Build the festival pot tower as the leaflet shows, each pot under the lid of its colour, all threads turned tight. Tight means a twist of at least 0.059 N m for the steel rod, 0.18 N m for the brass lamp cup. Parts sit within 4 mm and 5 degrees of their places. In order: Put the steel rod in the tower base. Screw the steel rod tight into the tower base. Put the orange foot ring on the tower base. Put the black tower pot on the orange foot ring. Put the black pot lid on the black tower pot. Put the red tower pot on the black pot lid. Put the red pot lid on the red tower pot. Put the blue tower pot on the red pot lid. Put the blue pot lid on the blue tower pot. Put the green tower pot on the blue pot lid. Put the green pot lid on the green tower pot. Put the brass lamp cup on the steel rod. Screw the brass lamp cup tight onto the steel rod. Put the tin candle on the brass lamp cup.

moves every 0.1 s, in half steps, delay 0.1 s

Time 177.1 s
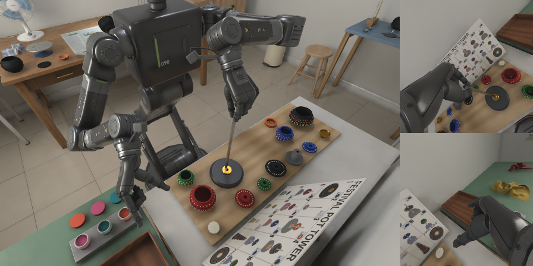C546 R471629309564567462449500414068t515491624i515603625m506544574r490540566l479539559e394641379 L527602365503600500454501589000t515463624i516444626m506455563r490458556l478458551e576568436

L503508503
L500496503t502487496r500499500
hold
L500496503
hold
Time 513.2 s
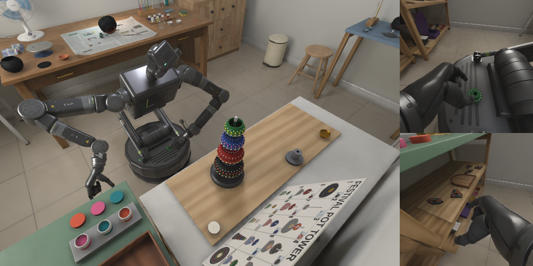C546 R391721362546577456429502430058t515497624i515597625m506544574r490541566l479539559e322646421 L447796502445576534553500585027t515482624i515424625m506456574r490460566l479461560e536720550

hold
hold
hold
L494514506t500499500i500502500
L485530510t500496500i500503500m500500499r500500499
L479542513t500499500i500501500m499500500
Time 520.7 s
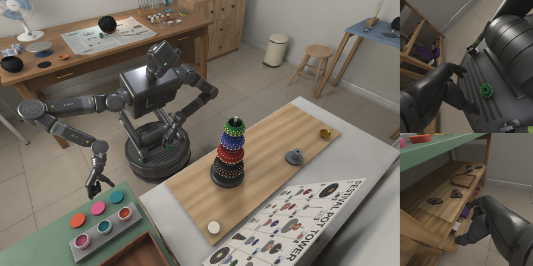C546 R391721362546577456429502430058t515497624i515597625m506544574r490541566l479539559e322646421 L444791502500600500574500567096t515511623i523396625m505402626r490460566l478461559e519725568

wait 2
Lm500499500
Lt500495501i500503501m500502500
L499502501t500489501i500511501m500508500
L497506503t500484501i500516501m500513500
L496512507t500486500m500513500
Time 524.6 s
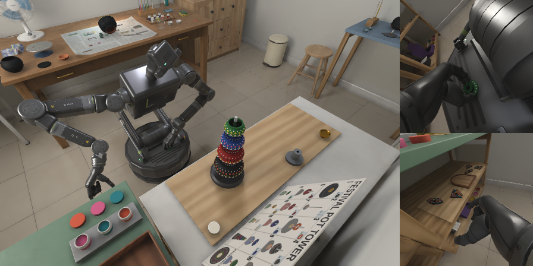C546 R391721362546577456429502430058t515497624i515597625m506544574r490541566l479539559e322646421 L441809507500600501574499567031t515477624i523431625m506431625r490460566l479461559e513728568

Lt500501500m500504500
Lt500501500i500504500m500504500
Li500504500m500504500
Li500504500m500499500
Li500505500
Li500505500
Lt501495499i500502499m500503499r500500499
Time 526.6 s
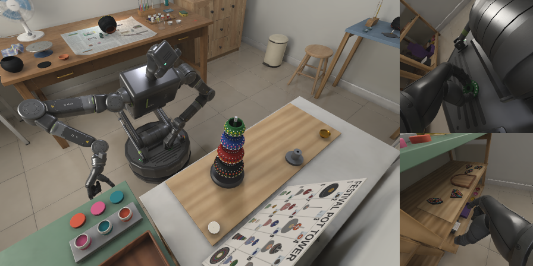C546 R391721362546577456429502430058t515497624i515597625m506544574r490541566l479539559e322646421 L441809507500600501574500567022t515474624i523438625m507437625r491459557l479459552e513728568

Lm499505498r499499499l500499499
L501498501
L501482501
L501464501
L501444499
L507438496499496499500
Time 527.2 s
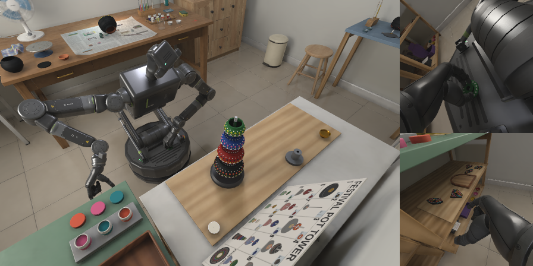C546 R391721362546577456429502430058t515497624i515597625m506544574r490541566l479539559e322646421 L441805507500600501574499567022t515474624i523437625m506437625r490458556l478458551e514728568

L519436483499490499500
L535440467500484500500
L551446446500476500500
L563452433500470500500
L570454426500464500500e518496487
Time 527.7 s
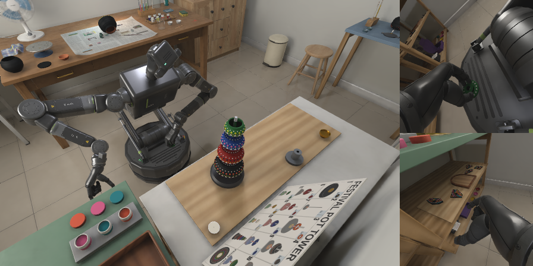C546 R391721362546577456429502430058t515497624i515597625m506544574r490541566l479539559e322646421 L448791499501600500565499576022t515474624i523437625m506437625r490458556l478458551e517724571

L572456428500464500500e519500483
L572456428497464500500
L572456428499466501500
L572454425500466500500
L570454426500466500500t500490498r500499500
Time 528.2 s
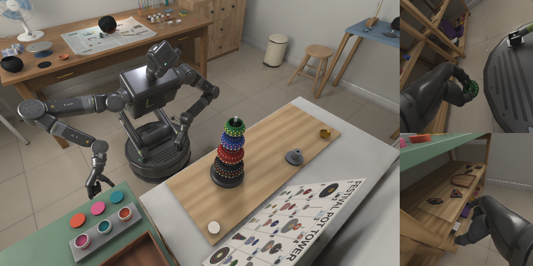C546 R391721362546577456429502430058t515497624i515597625m506544574r490541566l479539559e322646421 L465781481500600500540500591022t515474624i523437625m506437625r490458556l478458551e521724567

L568456429499466499500
L565460435499468499500
L551468449499474499500
L536476462500482500500
L518486481500490500500
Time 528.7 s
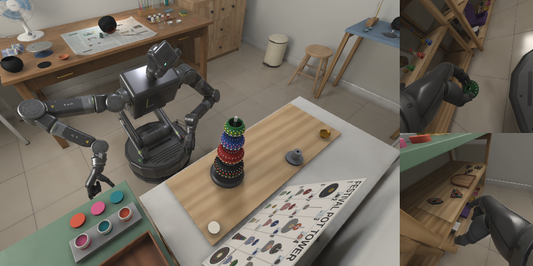C546 R391721362546577456429502430058t515497624i515597625m506544574r490541566l479539559e322646421 L481771465500600500515500599022t514474624i523438625m506437625r490457556l478458551e522729558

L507494493
hold
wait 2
R500492503 L501492501499500499500
R500482503e496490502 L501482501e497484503
R500468503e493484502 L500472500e493470504
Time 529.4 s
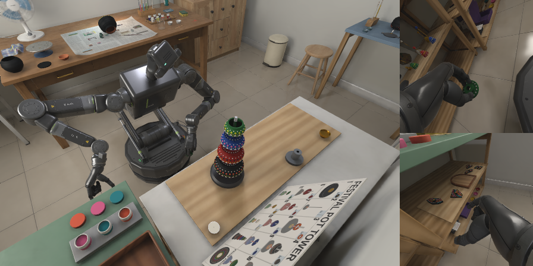C546 R391721362546577456429502430058t515497624i515597625m506544574r490541566l479539559e322646421 L481771463500600500513500599022t514474624i523438625m506437625r490457556l478458551e522729557

R499458501499500499500e492478500 L500462500e486456506
R499456501e491474497 L500458500499500499500e485448507
R499450501e490470499 L503448500e486442506
R500442503e490466502 L500442500e489440506
R500438503499500501500e490464504 L500438500e489440506
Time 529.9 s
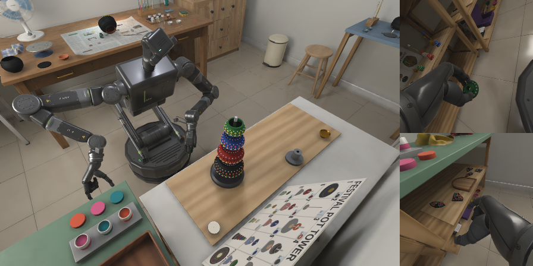C546 R391711362546576455429502430058t515497624i515597625m506544574r490541566l479539559e320640421 L482761463501600499513501599022t514474624i523438625m506437625r490457556l478458551e520719558

R501438501e492464503 L500442500e490440504
R501446501e493466502 L501446501e489440506
R501450501e493468502 L500452503e489440506
R500452503e494468503 L500452503e490440507
R500450503e493466504 L500450500e492440506
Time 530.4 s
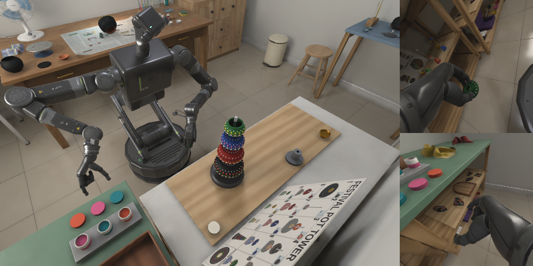C546 R391698362546576455429501430058t515497624i515597625m506544574r490541566l479539559e318631422 L482748463501600499513501599022t514474624i523438625m506437625r490457556l478458551e517704559

R500450503e494464506 L500450500e490442504
R500446500e494462506 L500448503e490442504
R501450501e496464504 L500452503e492442506
R501450501e496464504 L501450501e493444504
R503452503e497466506 L500454500e492446503
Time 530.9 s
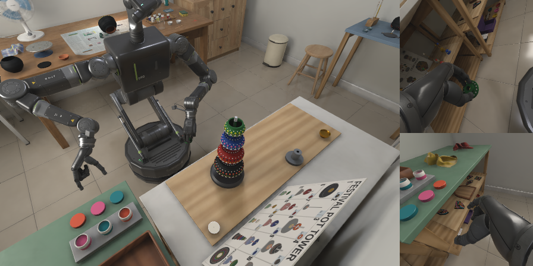C546 R390686362546576455429501430058t515497624i515597625m506544574r490541566l479539559e317623423 L482736463501600499513501599022t514474624i523438625m506437625r490457556l478458551e515690560

R501454501e497466506 L501454501e492446503
R501452501e496464507 L500452503e493444504
R500448500e496462507 L500450503e493446504
R501450501e497464506 L499452501e492448503
R501452501e497464506 L501454501e492448503
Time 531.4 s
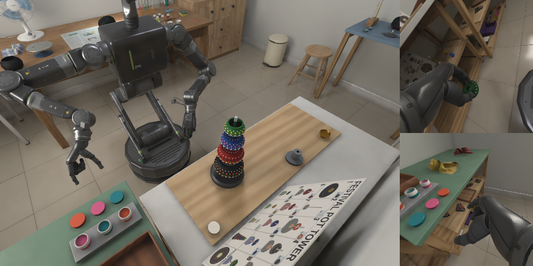C546 R390675362546576455429501430058t515497624i515597625m506544574r490541566l479539559e316614424 L482725463501600499513501599022t514474624i523438625m506437625r490457556l478458551e513677561

R501454501e497464506 L501452501e493448502
R501454501e499464504 L501454501e493450502
R501456501e499464504 L501456501e493452502
R503456503e499466504 L501456501501500501500e493452502
R501452501501500501500e497464506 L501454501e493450502
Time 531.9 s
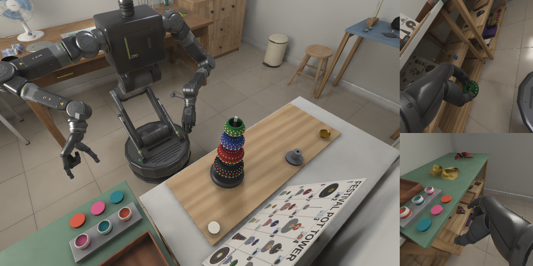C546 R390664362546576455429501430058t515497624i515597625m506544574r490541566l479539559e316606426 L482714463501600499513501599022t514474624i523438625m506437625r490457556l478458551e511665562

R501452501e499464507 L501454501e493448502
R503450500e500462506 L499452501t499490498e494448503
R503452500e499462504 L499452501e494450503
R501454501e499464504 L501454501e494452503
R501458501e500466506 L501456501e492454503
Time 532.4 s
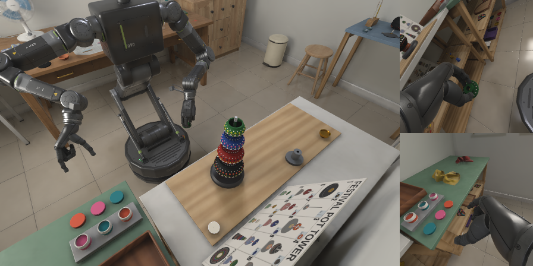C546 R390653362546577455429502430058t515497624i515597625m506544574r490541566l479539559e316597427 L481703463501600500513500599022t513474624i523438625m506437625r490457556l478458551e509653562

R501462501e500468506 L501462501e492454503
R503470500e502474504 L501472501501500501500e490460502
R503480500 L501482501t502490498e493474502
Le496490502
R501494501
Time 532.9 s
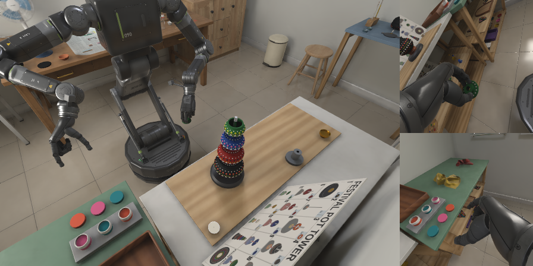C546 R390646362546577456429502430058t515497624i515597625m506544574r490541566l479539559e316590428 L481695464500600500513500599022t513474624i523438625m506437625r490457556l478458551e507643562

hold
hold
hold
hold
R503478500 L503480494499496501500
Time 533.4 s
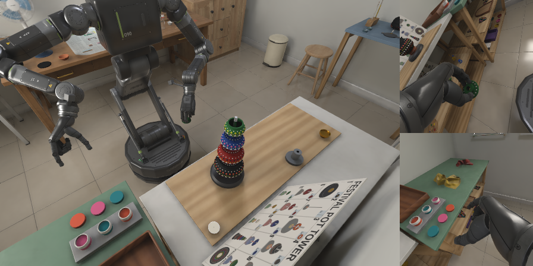C546 R390645362546577456429502430058t515497624i515597625m506544574r490541566l479539559e316590428 L481695464500600500513500599022t514474624i523438625m506437625r490457556l478458551e507643562

R503458500 L504460487499492501500
R503430500 L505430477500488500500
R501420501 L506414470500484500500
R501426501 L508398466500480500500
R501446501 L506394464500480500500
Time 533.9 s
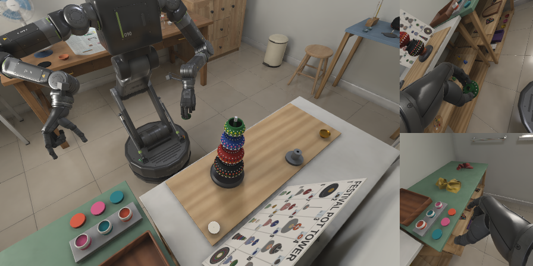C546 R390633362546577455429501430058t515497624i515597625m506544574r490541566l479539559e314586428 L482682459500600500504500600022t514474624i523438625m506437625r490457556l478458551e508643558

R501470501 L506392464500480500500
L508392463500478500500
L506392464500478500500
L503390465500478500500
L502390466500480500500
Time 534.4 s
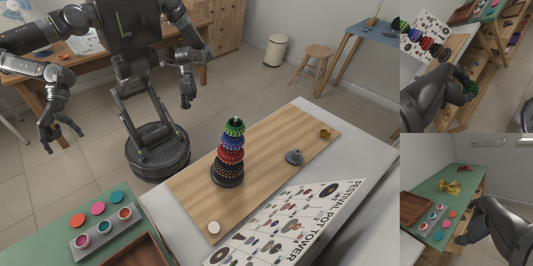C546 R390628362546577456429502430058t515497624i515597625m506544574r490541566l479539559e314584429 L483656450500600499487501599022t514474624i523438625m506437625r490457556l478458551e508642542

L501390467500478500500
L499392469500478500500
L498392470500478500500e509442401
L496390472500478500500e529416406
L494388472500478500500e543392411
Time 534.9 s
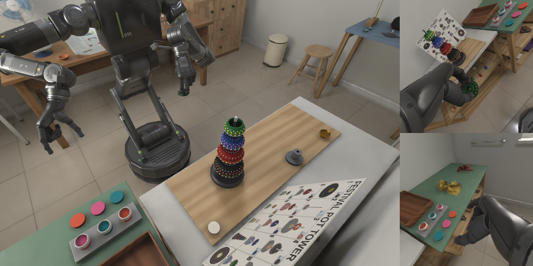C546 R390628362546577456429502430058t515497624i515597625m506544574r490541566l479539559e314584429 L482628441500600499467501594022t514474624i523438625m506437625r490457556l478458551e509630515

L491390475500478500500e540380420
L491390475500478500500e541364428
L490388476500476500500e540346441
L488392478500478500500e531338453
L490392479500478500500e516342463
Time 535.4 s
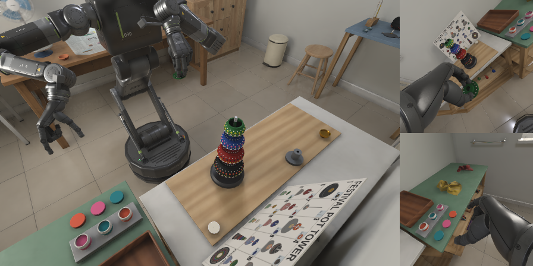C546 R390628362546577456429502430058t515497624i515597625m506544574r490541566l479539559e314584429 L480605435500600500451501587022t514474624i523438625m506437625r490457556l478458551e517605501

L490404482501480501500t502490498i499505498e502362472
L491422486499484501500e497392483
L493448490499490501500e493422490
L498470496
hold
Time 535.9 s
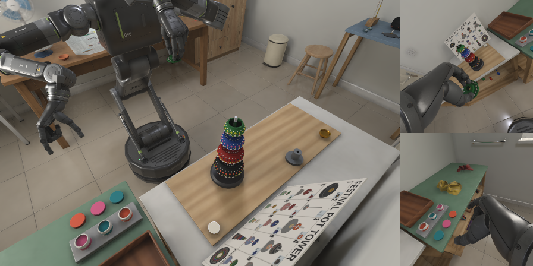C546 R390628362546577455429502430058t515497624i515597625m506544574r490541566l479539559e314584429 L478586431500600500440500580022t515474624i523438625m506437624r490457556l478458551e519573495

hold
hold
R501496501 L500498503
B502500500
B509500500
B519500500
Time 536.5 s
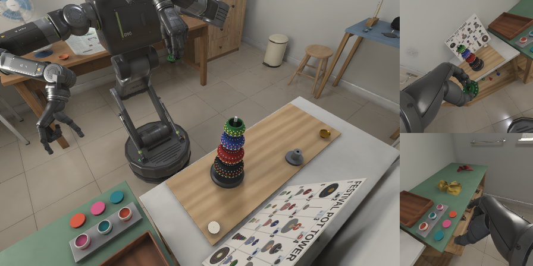C546 R391628362546577456429502430058t515497624i515597625m506544574r490541566l479539559e314584429 L478586431500600499440500580022t515474624i523438625m506437624r490457556l478458551e519573495

R506500497501500501500 B529500500
B538499501
B546499501
R504500498 B553500501
B558500501
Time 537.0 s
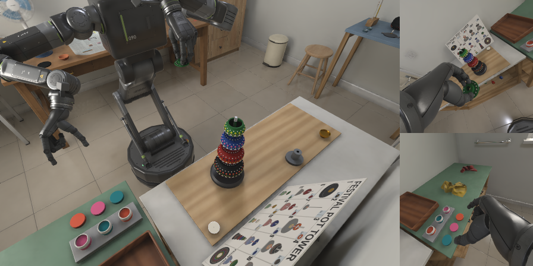C546 R400628349545577456429502430058t515497624i515597625m506544574r490541566l479539559e324584415 L487586419500600499440501580022t515474624i523438625m506437624r490457556l478458551e528573482

B561499501
B564499501
B565500501
B563500501
B561499501
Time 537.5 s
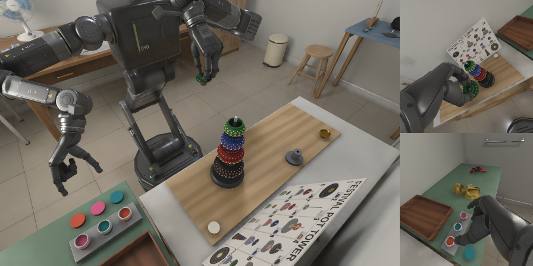C546 R420628324546577456429502429058t515497624i515597625m506544574r490541566l479539559e343584390 L507586393500600500440500580022t515474624i523438625m506437624r490457556l478458551e548573458

B555499501
Lt500489498m501504499 B549500500
B542500500
B533500500
B525499501
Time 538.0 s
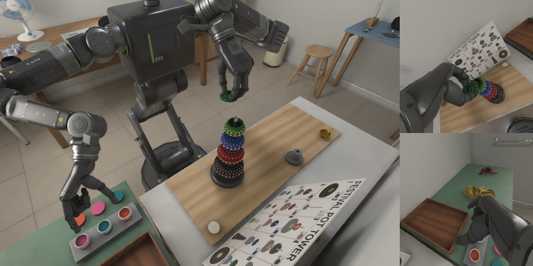C546 R437628301546578456429502429058t515497624i515597625m506544574r490541566l479539559e360584368 L524586371500600500439500580022t514474625i523438625m506437625r490457556l478458551e564573436

B514500500
hold
hold
hold
hold
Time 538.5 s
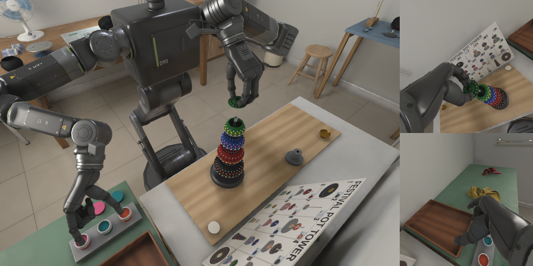C546 R441628296546577456429502429058t515497624i515597625m506544574r490541566l479539559e364583362 L528586366500600500439500580022t514474625i523438625m507437625r490457556l478458551e568573430

hold
hold
hold
hold
hold
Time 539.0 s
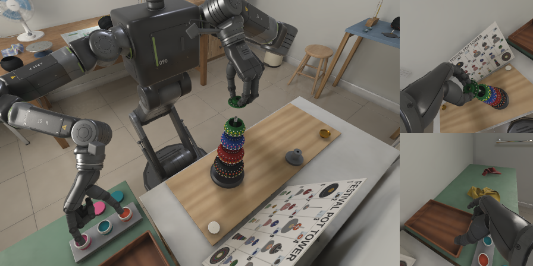C546 R441628296546578456429502429058t515497624i515597625m506544574r490541566l479539559e364584362 L528586366500600500439500580022t514474625i523438625m507437625r490457556l478458551e568573430

L501508501
L501522499503500500500e504498504
L503534494e509494508
L503534494503500500500e507486510
L504530496t502490497m499506498e507488510
